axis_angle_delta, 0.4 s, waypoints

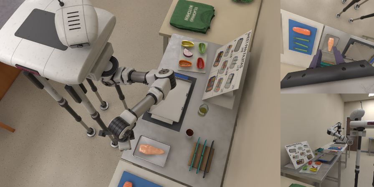R 492 -327 337, -1 0 -100, -53 85 1, 38. Base. Camera 722 -508 1361, -23 38 -90, 93 37 -8

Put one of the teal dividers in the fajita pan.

position: 15.2 4.1 -6.5; rotation: 0.00 -0.02 1.00 27.8; gripper: 2.9
base: 0.0 0.0 0.0
